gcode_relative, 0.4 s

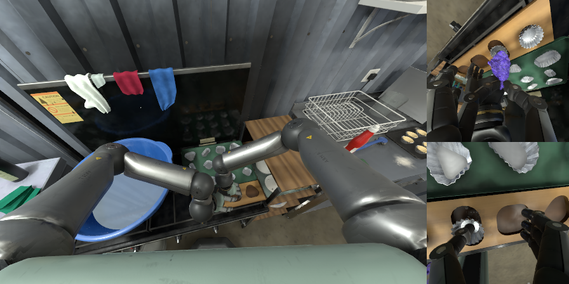R 403 -96 738, 3 -17 -98, 17 -97 17, 85, tips 0 -52 145, 23 50 147, 0 50 146, -23 50 147. L 359 -29 858, 45 -24 -86, 50 87 1, 0, tips 0 17 145, 23 -77 145, 0 0 146, -23 -77 145. Base. Head -2 50. Camera 132 -3 1523, 64 -2 -77, -3 -100 0

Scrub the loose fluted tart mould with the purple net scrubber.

T1 G91 G1 X0.0 Y0.0 Z0.0 A0.0 B0.0 C0.0 S84.1
